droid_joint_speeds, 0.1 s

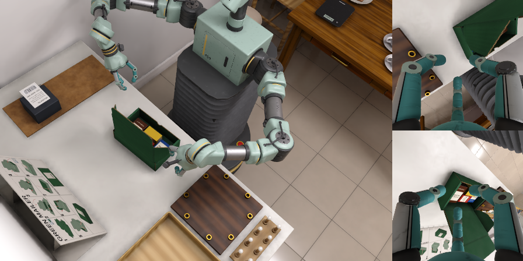R joints 92 58 -78 110 145 -98 -12, 437 -202 175, -5 47 -88, -9 88 47, 47, tips 0 -32 147, 27 15 147, -27 16 147. L joints 101 44 -89 83 -95 104 -75, 541 206 193, -5 -41 -91, 15 -91 40, 47, tips 0 31 146, 27 -16 147, -27 -16 147. Torso joints 261. Base. Camera 1044 561 1489, -43 -26 -86, -68 73 11

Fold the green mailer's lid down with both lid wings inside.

[-0.11, -0.30, 0.20, -0.79, 0.15, -0.32, -0.91, 0.67, 0.000, 0.000, 0.000, 0.000, 0.000, 0.000, 0.000, 0.000, 0.000, -0.10, -0.04, 0.12, -0.17, 0.11, -0.11, 0.30, 0.67, 0.000, 0.000, 0.000, 0.000, 0.000, 0.000, 0.000, 0.000, 0.000, 0.000, 0.000, 0.000, 0.00]
